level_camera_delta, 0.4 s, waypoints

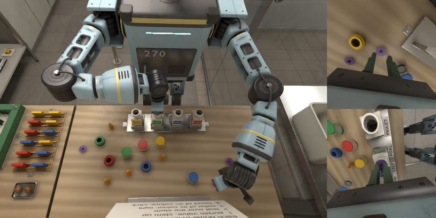R 2 703 378, 0 100 0, -2 0 100, 11. L 282 803 84, 1 100 0, -94 1 -35, 30. Base. Camera 863, 4 88 48, 100 -4 0

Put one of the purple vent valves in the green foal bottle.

R500505500500500500498 L500500500
